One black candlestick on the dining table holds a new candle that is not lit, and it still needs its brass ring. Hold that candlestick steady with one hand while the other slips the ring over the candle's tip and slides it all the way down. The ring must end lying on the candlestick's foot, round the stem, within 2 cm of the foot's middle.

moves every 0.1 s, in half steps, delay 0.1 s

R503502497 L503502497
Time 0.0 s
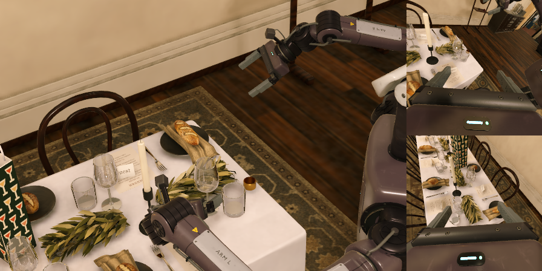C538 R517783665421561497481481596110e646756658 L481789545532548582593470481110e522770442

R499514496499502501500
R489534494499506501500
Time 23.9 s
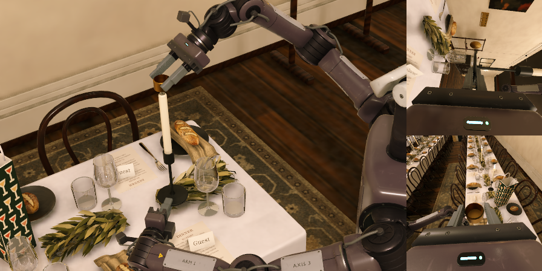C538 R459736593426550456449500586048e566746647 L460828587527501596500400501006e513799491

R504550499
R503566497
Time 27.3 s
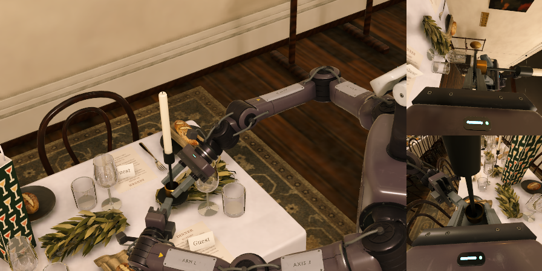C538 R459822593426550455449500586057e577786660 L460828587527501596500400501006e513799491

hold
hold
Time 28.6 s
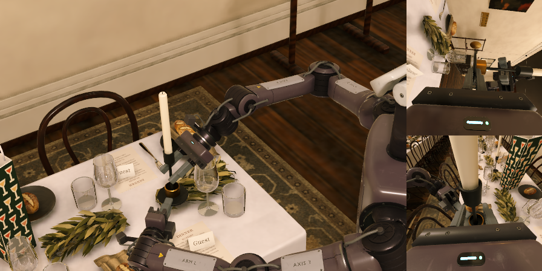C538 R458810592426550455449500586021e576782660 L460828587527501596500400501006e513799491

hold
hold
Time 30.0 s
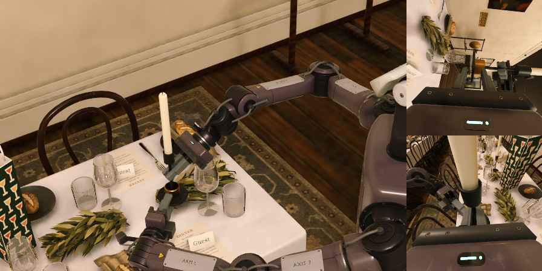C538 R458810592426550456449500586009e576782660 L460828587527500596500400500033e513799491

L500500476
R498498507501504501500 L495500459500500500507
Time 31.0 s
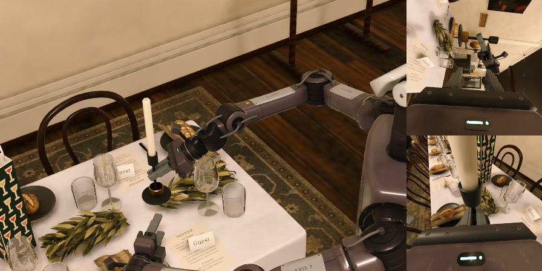C538 R441833614413550494493500600008e570789655 L454828565527500596500400500055e512796480

R477586529500540500500
R483582526500538500500
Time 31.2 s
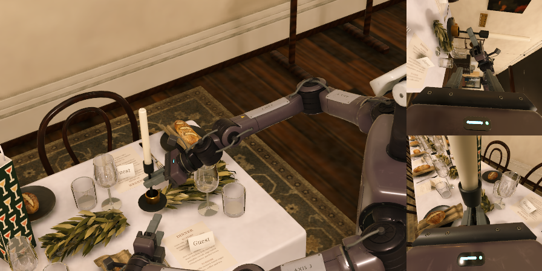C538 R439840617414550504505500600008e567794651 L454828565527500596500400500055e512796480

R489582526500538500500
R492582527500538500500
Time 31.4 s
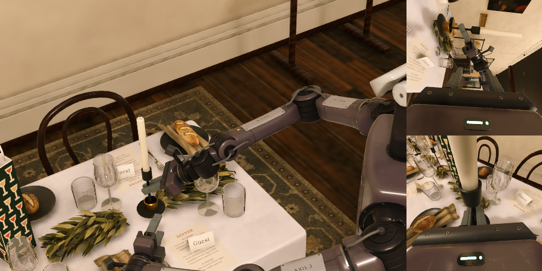C538 R437850620415550516519500598008e564798647 L454828565527500596500400500055e512796480

R496584525500538500500
R500578521501532501500
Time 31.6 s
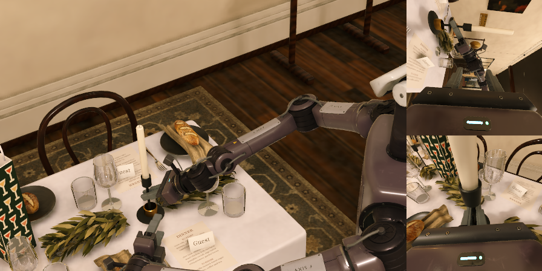C538 R436859623418550528533500594008e560803642 L454828565527500596500400500055e512796480

R502564514501522501500
R504546507500512500500
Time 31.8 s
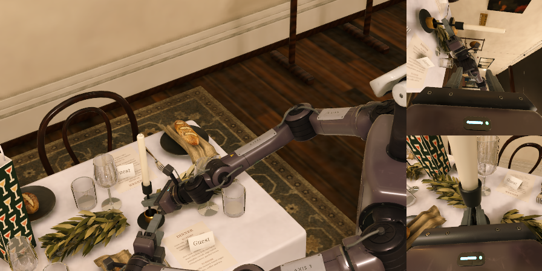C538 R436868625421550537542499591009e558806637 L454828565527500596500400500055e512796480

R504530502 L507500499
R504516499500502500500
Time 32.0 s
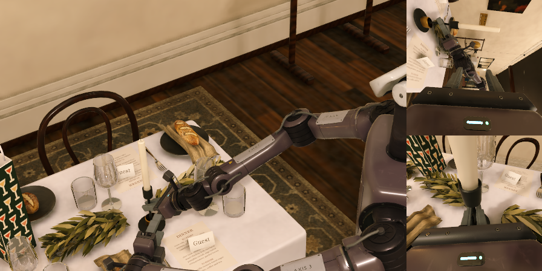C538 R436870625422550537543499590009e558807635 L454828565527500596500400500055e512796480

R504506499
R504504499
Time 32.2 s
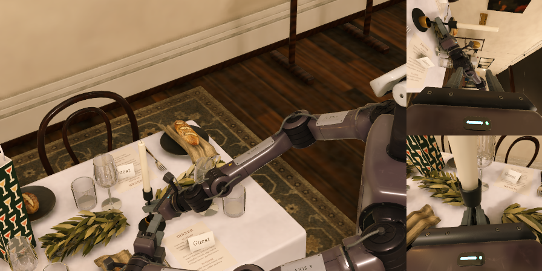C538 R436870625422550538544500590009e557808634 L454828565527500596500400500055e512796480

hold
hold
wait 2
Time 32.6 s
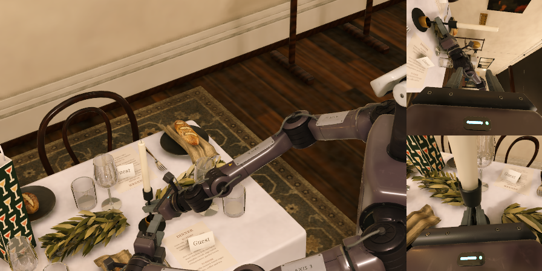C538 R436870625422550538544500590008e557808634 L454828565527500596500400500055e512796480

hold
L504500502
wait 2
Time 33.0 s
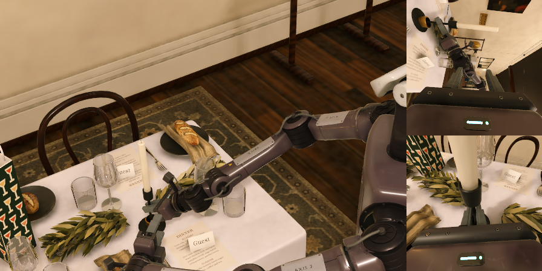C538 R436870625422550538544500590008e557808634 L454828565527500596500400500055e512796481

L504500499
hold
R504504499501500501514
hold
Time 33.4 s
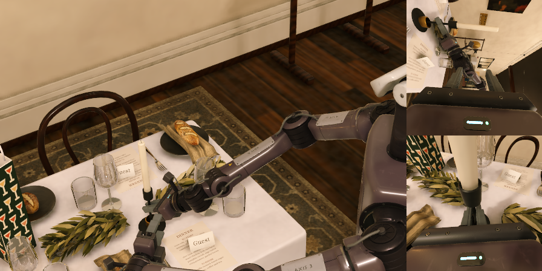C538 R436870625422550538544500590009e557808634 L454828565527500596500400500055e512796481

hold
hold
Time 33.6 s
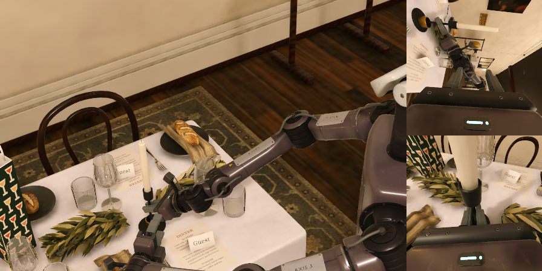C538 R436870625422550538544500590009e557808634 L454828565527500596500400500055e512796481

hold
hold
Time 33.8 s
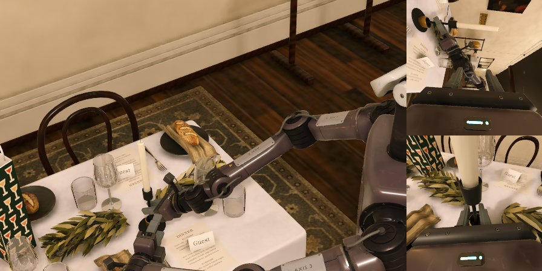C538 R436871625422550538544499590022e557808634 L454828565527500596500400500055e512796481

R504498499500500500507
R516492494
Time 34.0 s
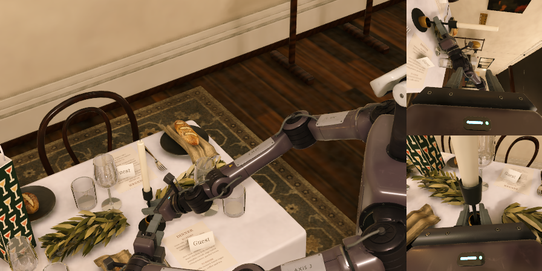C538 R437871625422550538544499590029e557808634 L454828565527500596500400500055e512796481

R530484486500500500515
R551474478
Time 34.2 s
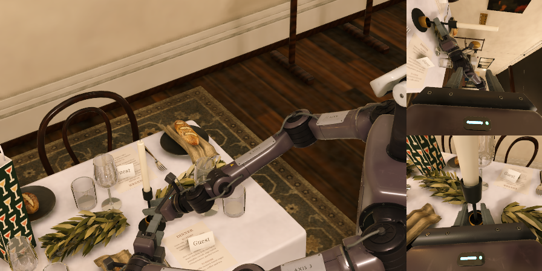C538 R441868623422550538543499590044e559807637 L454828565527500596500400500055e512796481

R565466470500500500516
R572464467
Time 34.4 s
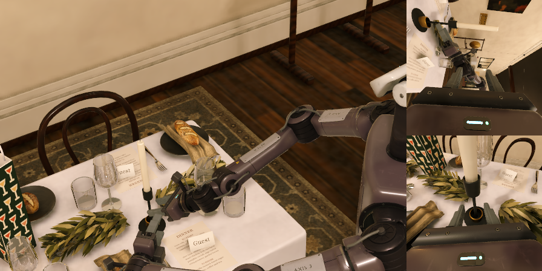C538 R448864619422550538543499590059e563806642 L454828565527500596500400500055e512796481

R571464468500500500508
R555472474
